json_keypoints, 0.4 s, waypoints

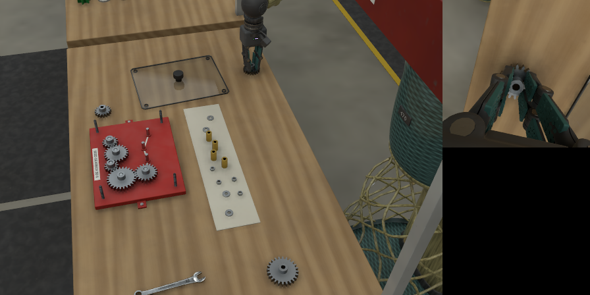R 467 -544 33, -1 1 -100, 100 8 -1, 20. Base. Camera 904 879 1090, -16 -69 -71, -98 22 0
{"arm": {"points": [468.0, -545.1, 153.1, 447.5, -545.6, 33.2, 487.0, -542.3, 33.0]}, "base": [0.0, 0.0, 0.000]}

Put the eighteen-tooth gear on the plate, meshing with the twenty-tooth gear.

{"arm": {"points": [469.1, -544.2, 162.0, 453.0, -544.5, 42.1, 483.7, -542.0, 41.9]}, "base": [0.2, 0.0, 0.000]}
